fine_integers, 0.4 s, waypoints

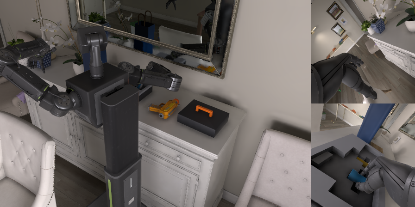R 249 -524 992, -2 20 -98, 100 10 0, 11, tips 12 22 104, 13 54 106, 6 38 53, -9 35 47, -18 35 43. L 516 46 1259, 0 0 -100, -100 0 0, 80, tips 13 7 104, 18 -85 105, 3 -86 105, -10 -86 102, -24 -86 87. Base. Camera -934 797 2078, 50 -65 -57, -77 -63 4
24893,-52448,99150,-20050,-22103,-2051,1135,1214,2178,10443,1258,5374,10574,579,3770,5296,-875,3532,4711,-1839,3467,4324,51557,4607,125911,22215,-22212,-39,7986,1283,730,10415,1765,-8460,10529,339,-8573,10522,-1047,-8595,10218,-2370,-8561,8708,0,0,0

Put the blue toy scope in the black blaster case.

24824,-52372,97732,-20061,-22116,-2038,1637,1193,1877,10459,1254,5774,10575,577,3772,5288,-862,3534,4713,-1807,3470,4334,51504,4949,125048,21290,-23094,-52,6733,1283,128,10560,1764,-8201,10560,341,-8318,10522,-1050,-8372,10218,-2370,-8261,8808,5,0,2
